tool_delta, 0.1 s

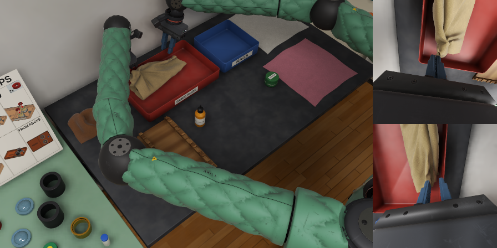R -75 1012 1097, -22 96 -15, -81 -9 58, 22. L -218 1009 954, 0 100 0, 63 0 -78, 1. Base. Camera 1091, 0 81 59, 100 0 0

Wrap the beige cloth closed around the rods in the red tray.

R497499501499504485500 L500500500500500500502 B500500500
